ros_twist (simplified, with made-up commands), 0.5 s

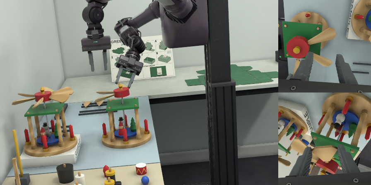R 336 121 213, 37 63 -68, -89 3 -45, 46. L 421 268 322, 0 0 -100, 100 -1 0, 40. Base. Camera 290 1902 649, -1 -96 -26, -100 3 -9

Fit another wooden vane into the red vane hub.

right_twist: {linear: {x: 0.001, y: 0.007, z: -0.001}, angular: {x: 0.00, y: 0.00, z: 0.00}}
right_gripper: {position: 0.035}
left_twist: {linear: {x: 0.000, y: 0.000, z: 0.000}, angular: {x: 0.00, y: 0.00, z: 0.00}}
left_gripper: {position: 0.040}
cmd_vel: {linear: {x: 0.000, y: 0.000}, angular: {z: 0.000}}
